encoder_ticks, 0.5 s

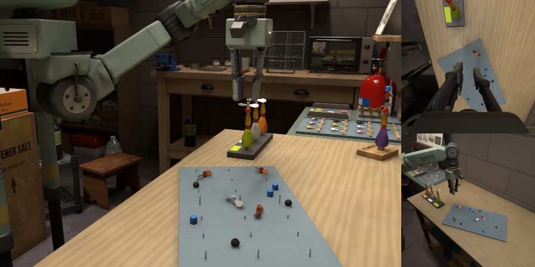R joints -47 117 69 101 59 103 48, 651 -86 189, 0 0 -100, 93 -36 0, 22. Torso joints 602. Base. Camera 597 -918 310, -5 97 -25, 100 5 0
1516,3376,2832,3195,2718,3225,2599,22,602,0,0,2048

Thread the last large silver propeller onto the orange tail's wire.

1629,3359,2859,3213,2738,3197,2239,22,602,0,0,2048
